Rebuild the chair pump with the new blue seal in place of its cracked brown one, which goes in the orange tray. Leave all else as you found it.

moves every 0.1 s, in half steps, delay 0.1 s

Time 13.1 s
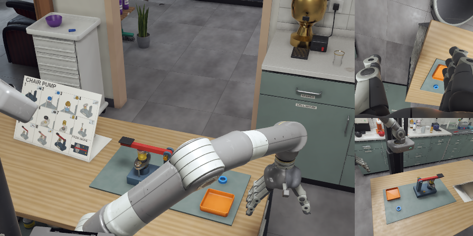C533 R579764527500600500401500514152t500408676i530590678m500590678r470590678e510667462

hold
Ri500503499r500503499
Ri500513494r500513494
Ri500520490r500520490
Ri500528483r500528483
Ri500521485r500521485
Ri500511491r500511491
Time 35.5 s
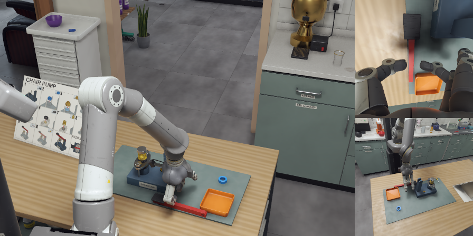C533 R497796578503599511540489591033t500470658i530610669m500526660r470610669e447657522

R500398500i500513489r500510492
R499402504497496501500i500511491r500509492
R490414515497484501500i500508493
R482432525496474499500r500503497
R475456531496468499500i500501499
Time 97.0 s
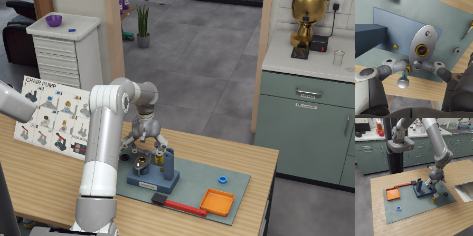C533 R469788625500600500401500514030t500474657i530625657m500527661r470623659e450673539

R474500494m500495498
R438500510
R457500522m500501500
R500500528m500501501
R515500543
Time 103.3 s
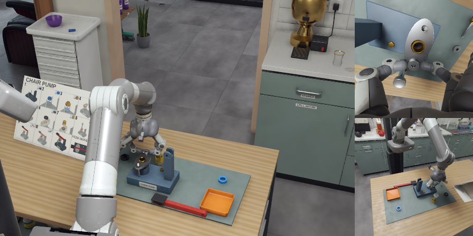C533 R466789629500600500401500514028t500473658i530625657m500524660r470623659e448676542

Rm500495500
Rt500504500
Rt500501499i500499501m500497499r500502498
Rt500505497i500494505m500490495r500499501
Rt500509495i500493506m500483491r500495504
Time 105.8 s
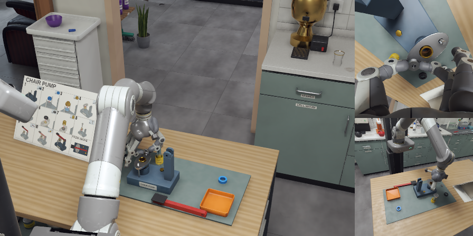C533 R466788629500600500410500457019t500477657i530595676m500520659r470596676e454675541

R490468503500502500500
R466486515499510502500
R440512526498516506500
R425536533498518506500
R425546533498520506500
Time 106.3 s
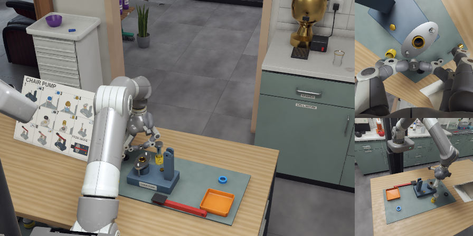C533 R457786633498600499406498465019t500477657i530595676m500520659r470596676e449679544

R428552530500520506500
R433556529500518504500
R440564526500516504500
R451570520500512504500e476550529
R471568512501508503500
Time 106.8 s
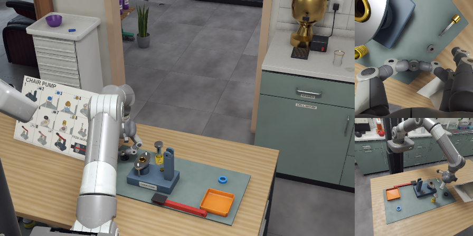C533 R438803641493600498402493482019t500477657i530595676m500520659r470596676e442693554

R487558506501504503500
R497540503
R500526500
hold
hold
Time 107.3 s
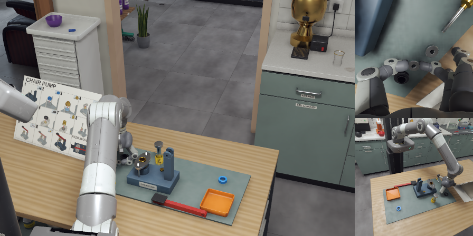C533 R435815642492600498402492485019t500478657i530595676m500520659r470596676e441699556

R500504500
hold
Rt500507497m500486493r500499500
R500500500t500502499m500495498
R500500500500500500500t500499500m500501500r500501500
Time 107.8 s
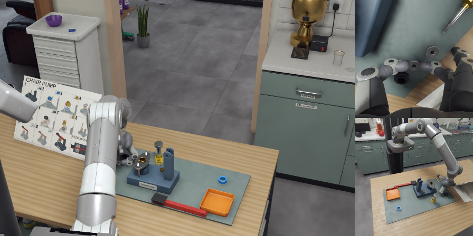C533 R435815642492600499401492485019t500478656i530595676m500520659r470595676e441698556

R500498500t500498500m500501500r500501500
R500492500t500496500m500502499
R500472500t500496500m500503499
R501446498t500491501i500514492m500508500r500514492
R503424497500502500500t500493501i500519489r500517490
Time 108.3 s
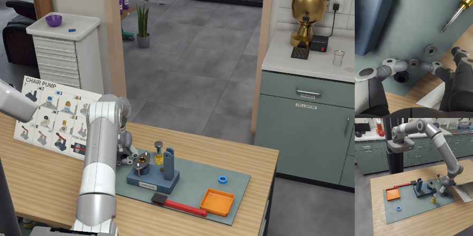C533 R435812642492600499401492485026t500474657i530595676m500523659r470596676e441697556

R509412495500504500500i500520488r500516490
R521414485499510497500i500517488r500515489
R534424473497518497500i500511491r500512490
R547440463498526495500i500507494r500509493
R556458456498530495500r500505496
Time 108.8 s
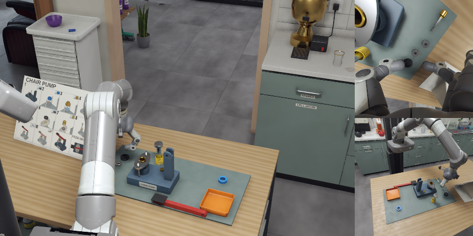C533 R439790639493600499400493493040t500467657i530621660m500530660r470619661e442683548

R559470454500532496500i500502498
R559478454500532496500r500501499
R559484454498532495500
R554490457498530495500e496474477
R544508466498524495500
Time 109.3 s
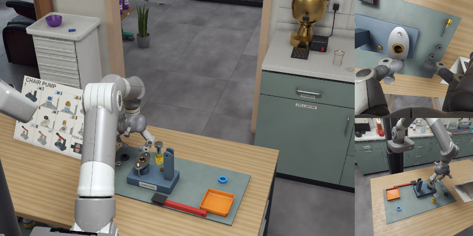C533 R457781625498600501404498526040t500467657i530624657m500530660r470625657e444669536

R529522477497516497500
R517518490499508497500
R506506496
hold
hold
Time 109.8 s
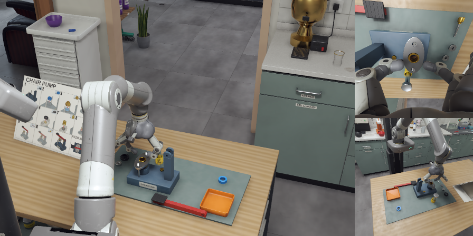C533 R463784620500600500407500536040t500467657i530624657m500530660r470625657e444668536

hold
hold
R500514500t500506500m500495500
R500528500
R500528500m500495500
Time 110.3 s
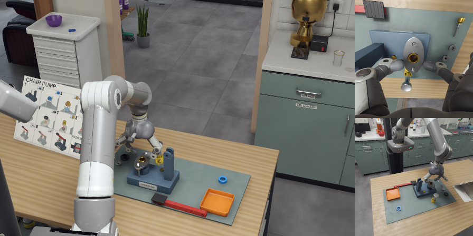C533 R463786620500600500407501536036t500469657i530624657m500528660r470625657e445669537

R500518500t500503500m500495500
Rm500495500
R500502500t500502500m500495500
Rt500503500m500495500
Rt500504500m500495500
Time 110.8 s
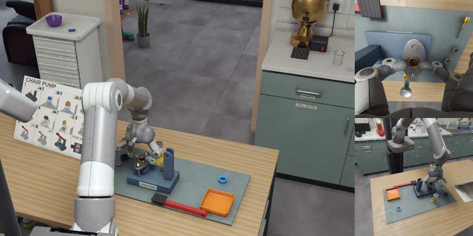C533 R463790621500600500407501536024t500474658i530624657m500521660r470625657e445670538

Rt500504500m500501500
Rt500501500m500501500
Rt500502498i500498502m500494497r500498502
Rt500505497i500495504m500489495r500493506
R500492500t500507496i500493506m500485493r500493506
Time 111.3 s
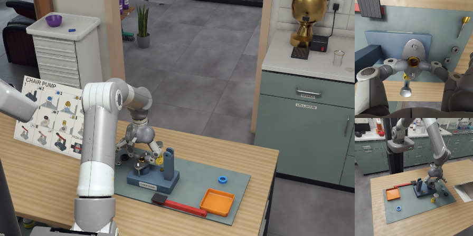C533 R463790621500600500407500536021t500476658i530623658m500520660r470624658e445670538

R500480500i500492506r500492506
R500462500t500509495i500492506m500485493r500492506
R500448504500502500500i500492506r500492506
R497442525500512500500i500492505r500492505
R494452547500522500500i500492505r500492505
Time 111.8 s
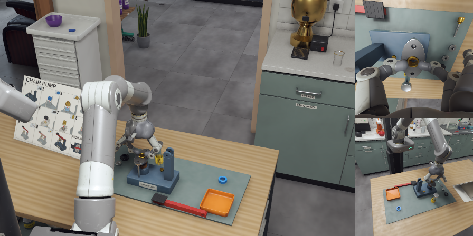C533 R463783621500600500407501537020t500475658i530613666m500519661r470613666e445668535

R494482564500528500500i500492505r500492505
R495508571500532500500i500492505r500492505
R495524573500534500500i500492504r500492504
R493532572500534500500i500492504
R492546570502532501500
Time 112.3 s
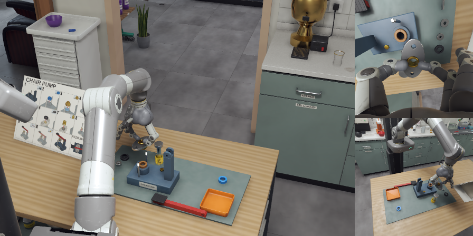C533 R461780638500600499420501561020t500475659i530601673m500519661r470600674e443680546

R494562564502528501500i500496502r500496501
R497578546503522499500
R500584528503514499500
R499574513
R500558504
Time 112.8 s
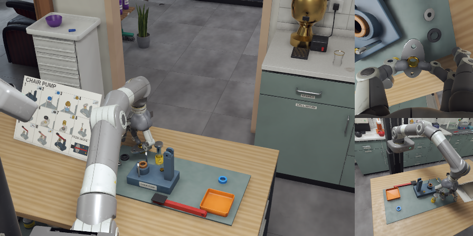C533 R459798653500600499437501578020t500475659i530595676m500519661r470594676e444705559

R502538501
R501522498
R501510498
hold
hold
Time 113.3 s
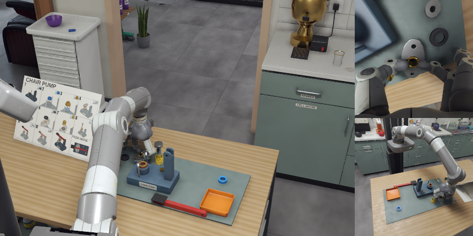C533 R459809653500600500437501578020t500475658i530595676m500519661r470594676e444710560

R500500500t500505498m500492497
R500498500t500500501m500499500
Rt500498500m500502500
R500492500t500497500m500503500
R500466500t500496500i500502499m500506500r500502499
R501438496t500488500i500515492m500513499r500516492
R501416486500494500500t500490500i500517491m500512499r500520489
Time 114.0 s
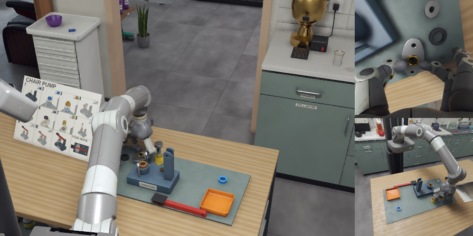C533 R459803653500600500437500578028t500472659i530596676m500523661r470595675e444705559

R503410471500486500500i500516490r500517490e489428472
R503424449500478500500t500497499i500515489r500516489
R506446429498470499500i500513490
R507466421498464499500r500508494
R510484420497464501500i500505496r500503497
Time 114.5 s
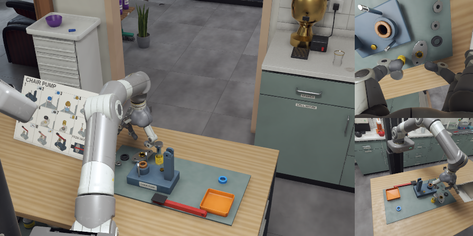C533 R460785643500600501425500566047t500464658i530619661m500534660r470621660e442686550

R507500421497464501500
R508510426498466499500r500502498
R505528444498474499500r500504496
R503542465498484499500
R501532486
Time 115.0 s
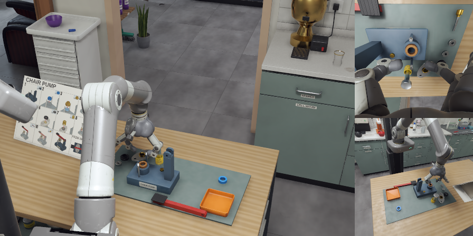C533 R462786623500600501408500539047t500463658i530624657m500534660r470622660e445670537

R501510496
hold
hold
R500516500t500503500m500496500r500503497
R501530498t500504500m500495500
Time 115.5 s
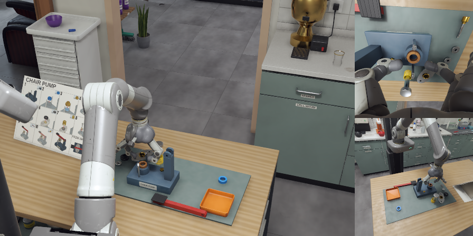C533 R463790621500600500407500537047t500463658i530624657m500534660r470622660e445670537

R501530498m500495500
R500520500t500505500m500495500
Rt500506500m500495500
Rm500495500
R500500500t500504500m500495500
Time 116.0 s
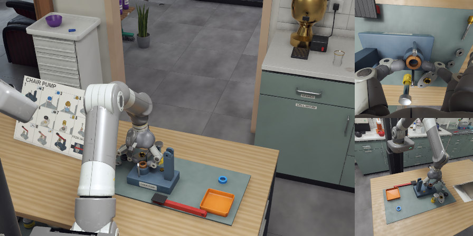C533 R463796620500600500407500537032t500470658i530624657m500526660r470621660e446672540

Rt500503500m500495500
Rt500503500m500499500
Rt500500499i500499501m500498499r500503497
Rt500501498i500493506m500495498r500499500
R500498500r500496503
R500490500t500503498i500492506m500494498r500495504
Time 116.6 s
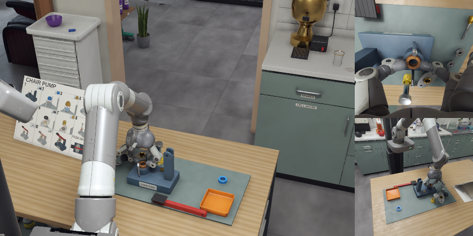C533 R463796620500600500407500537028t500471658i530621660m500523660r470618663e446672539

R500478500t500504499i500492506r500497502
R500456500i500492506r500499501
R500434500i500492505
R503414499i500492505r500501499
R506404496
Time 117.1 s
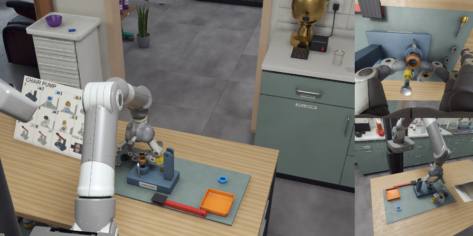C533 R463786620500600500407500537028t500472658i530610668m500523660r470611669e445669536

R524406488499506502500i500494503e499468465
R546418477501514503500
R568448464501522503500i500496502
R586474457501528503500
R592492452502528505500
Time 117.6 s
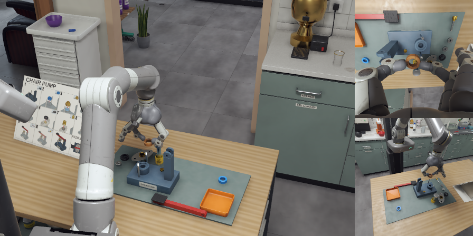C533 R475763614499600502412498548028t500472658i530601673m500523660r470606671e449659524

R595500451502528505500
R593500451503530503500
R594500453503530503500
R593500451503528503500
R595502451503528503500
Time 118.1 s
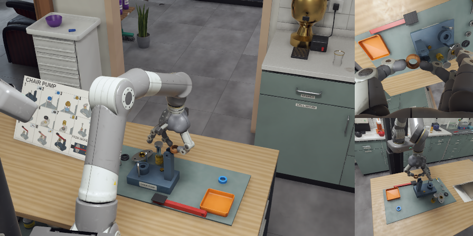C533 R498763602496600505428493569028t500472658i530600674m500523660r470606671e456656519

R593502451503528503500
R592502452503528503500
R592510452504528501500
R584524456504528501500e531512504
R565554466503522503500e530520516
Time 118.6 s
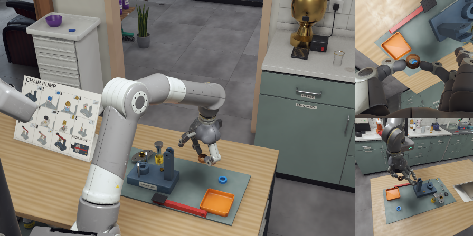C533 R524764589495599510449489585028t500472658i530600674m500523660r470606671e465656516

R546580477502514501500
R524596488
R506600496500502500500
R497602501
R497596501
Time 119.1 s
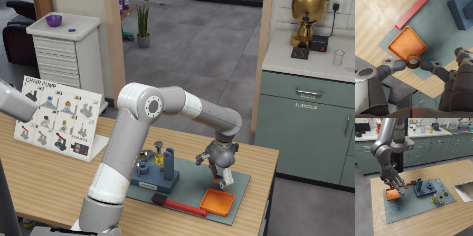C533 R535786583494599512460487591028t500472658i530600674m500523660r470606671e474664523

R498576499
R498552499
R498524499
R497506501
hold
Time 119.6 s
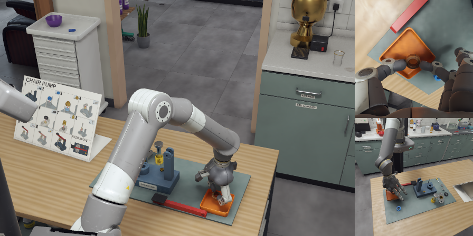C533 R535804583494599512460487591028t500472658i530600674m500523660r470606671e480671528

hold
hold
hold
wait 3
R500518500
R503534499
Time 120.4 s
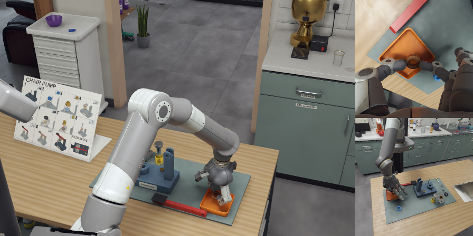C533 R535805583494599512460487591028t500472658i530600674m500523660r470606671e480672529

R503534499
R500522500
R498510499e498506506
Re494502504
hold
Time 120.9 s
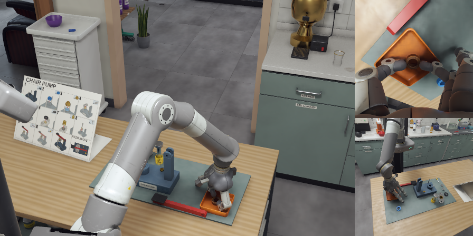C533 R535811583494599512460487591028t500472658i530600674m500523660r470606671e481675531

hold
Rt500502499m500497499r500502498
R500498500t500499500m500499500r500501500
R500496500t500498500m500502500
R501492503501498498500t500497500m500503500r500502499
R504478512501492498500t500494500i500504498m500507500r500504497
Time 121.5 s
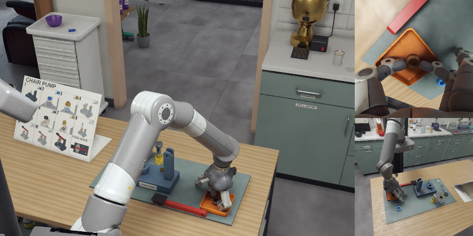C533 R535810583494599512460487591029t500471658i530600674m500523660r470606672e481675531

R506464524498484499500t500493500i500514492m500510500r500511492
R510468534496476499500i500516490r500511492
R511480543497470497500i500516489r500512491
R512492546497468497500i500511491r500509493
R514496546499468497500i500508494r500506494
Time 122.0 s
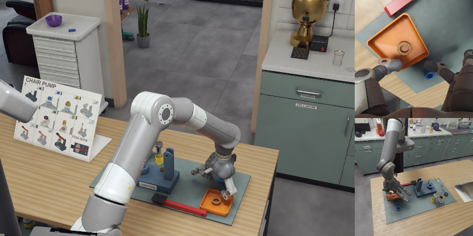C533 R537803592494599509442489580046t500464658i530619662m500533660r470619662e481676532

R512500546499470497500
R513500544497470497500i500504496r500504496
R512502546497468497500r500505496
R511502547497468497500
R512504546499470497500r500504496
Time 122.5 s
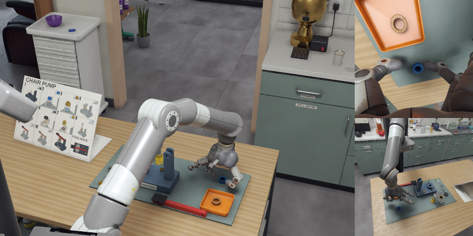C533 R541803606495600504418494556047t500463658i530624657m500534660r470623658e486688539

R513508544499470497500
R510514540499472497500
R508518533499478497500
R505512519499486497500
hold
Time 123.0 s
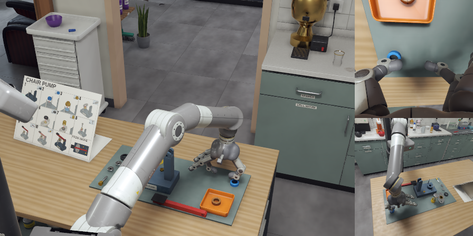C533 R544807615496600501407496536047t500463658i530625657m500534660r470625657e489700544

hold
hold
R513488494
R529480488
R542484480
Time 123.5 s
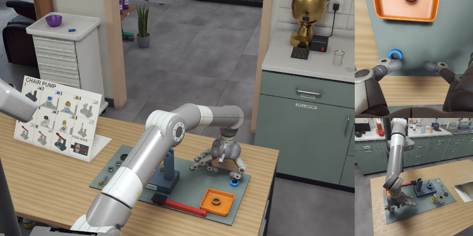C533 R546805615497600501407497536047t500463658i530625657m500534660r470625656e489699543

R547498478
R540512481
R524518488
R509512495
R503502499
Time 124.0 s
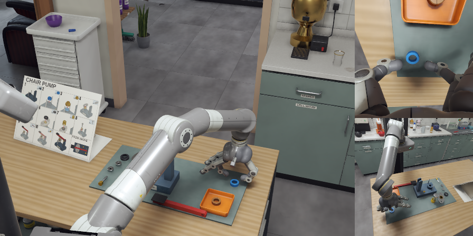C533 R555806610496600501407496536047t500463658i530625657m500534660r470625656e495702541

hold
hold
R499516502t500504500m500495500
R499530504
R500530504t500504500m500495500
R501520503t500506500m500495500
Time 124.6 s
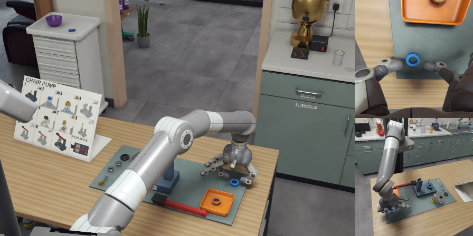C533 R555809610496600501407496536042t500465658i530625657m500531660r470625656e496705542

Rt500506500m500495500
Rm500495500
R498500499t500504500m500495500
Rm500495500
R500500500t500500499m500498500
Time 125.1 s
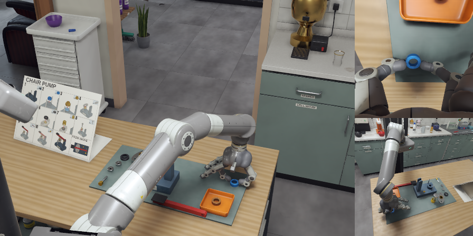C533 R555812611497600501407496536028t500472658i530625657m500523660r470625656e496706542

Ri500498502m500497498r500498502
Rt500502498i500493506m500495497r500493506
Ri500493506r500493506
R500490500t500504499i500492506m500494498r500492506
R500476500i500492506r500492506
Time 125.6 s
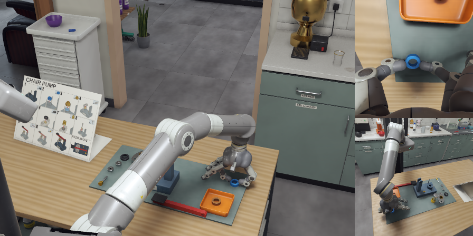C533 R555812611497600501407496536028t500471658i530619662m500522660r470619662e496706542

R500452500i500492506r500492506e486476499
R498428499i500492505r500492505e484466496
R498408499i500492505r500492505
R501398498i500492505r500492505
R502394501i500493504r500492504
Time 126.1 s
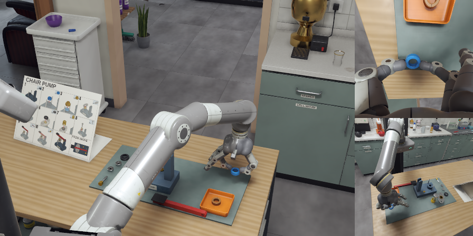C533 R555794611497600502407496536027t500471658i530607670m500522660r470607670e493698540

R497394501
R484398502498500499500
R467404502
R437430507
R413458509
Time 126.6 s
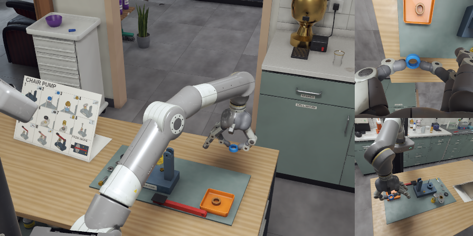C533 R548765611497600501407497536027t500471658i530601673m500522660r470600673e486684536

R399484512
R394496512
R392500511e436460492
R392500511e438464493
R392500511e445468491
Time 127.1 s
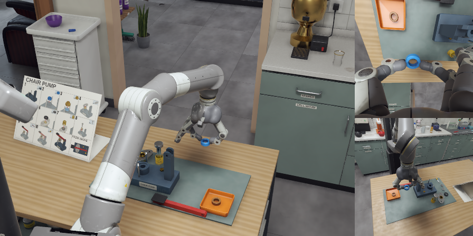C533 R518763614497600501407497536027t500471658i530601673m500522660r470600673e468670533

R394500512e450474491
R394502512
R394502512
R392500511
R395500510
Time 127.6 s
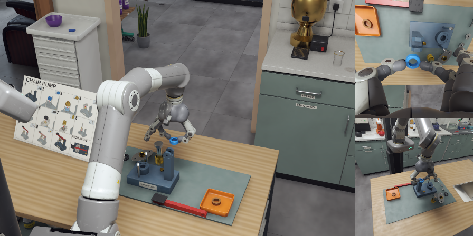C533 R492763617497600501407497536027t500471658i530601673m500522660r470600673e457665530

R397506511
R399518512
R415546509
R438574505
R468592505e485526528
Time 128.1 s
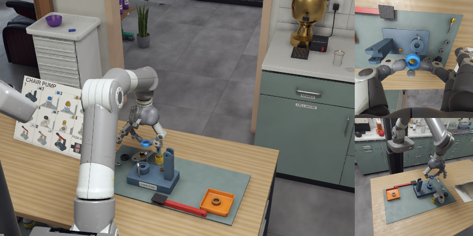C533 R465770620498600501407497536027t500471658i530601673m500522660r470600673e447663530

R490596503e493530534
R500582500
R503558499
R501530498
hold
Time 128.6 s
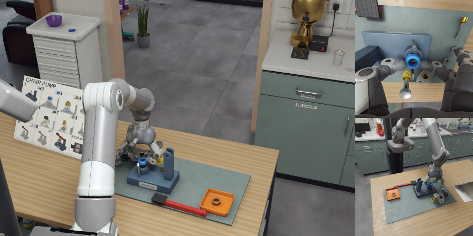C533 R463792620497600500407497536027t500471658i530601673m500522660r470600673e445670538

hold
hold
R501506503
R501516503
R499520502
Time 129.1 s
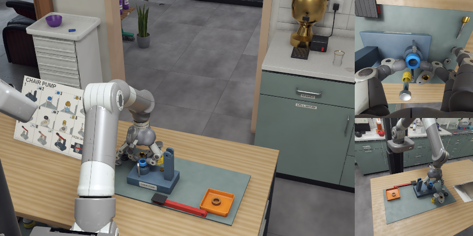C533 R463793621497600501407497536027t500471658i530601673m500522660r470600673e446672539

R498516499
R500508500
hold
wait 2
Rt500502499m500497499
R501498498t500500499m500499500
